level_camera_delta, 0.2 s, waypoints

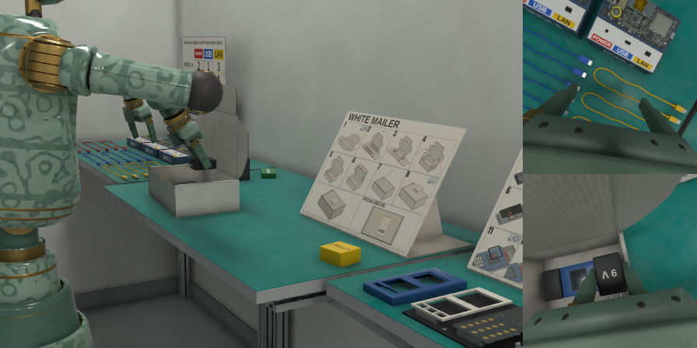R -154 317 1742, 45 87 20, 40 0 -92, 43. L -423 344 2401, 21 95 23, 68 2 -73, 110. Base. Camera 450, 0 20 98, 100 0 0

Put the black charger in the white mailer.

R488576520501499500490 L501499499500500500500 B500500500
